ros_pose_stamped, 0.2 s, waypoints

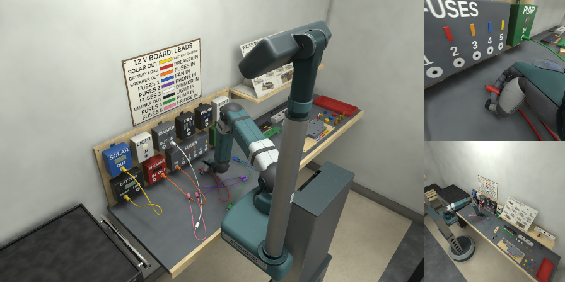R 629 -200 836, 55 31 -78, 43 -90 -5, 3, tips 18 33 105, 19 58 106, 6 44 72. Base. Camera -320 700 1951, 57 -59 -57, -72 -69 0
pose: {position: {x: 0.6293, y: -0.1995, z: 0.8364}, orientation: {x: -0.921, y: -0.202, z: -0.320, w: 0.098}}
gripper: {position: 0.0034}
thumb: {thumb_x: 0.0178, thumb_y: 0.0329, thumb_z: 0.1046}
index: {index_x: 0.0186, index_y: 0.0585, index_z: 0.1057}
middle: {middle_x: 0.0062, middle_y: 0.0441, middle_z: 0.0719}
base: {forward: 0.0000, left: 0.0000, turn_left: 0.000}

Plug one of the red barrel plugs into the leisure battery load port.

pose: {position: {x: 0.6278, y: -0.1979, z: 0.8449}, orientation: {x: -0.920, y: -0.201, z: -0.319, w: 0.102}}
gripper: {position: 0.0000}
thumb: {thumb_x: 0.0187, thumb_y: 0.0448, thumb_z: 0.0996}
index: {index_x: 0.0205, index_y: 0.0476, index_z: 0.1005}
middle: {middle_x: 0.0062, middle_y: 0.0441, middle_z: 0.0690}
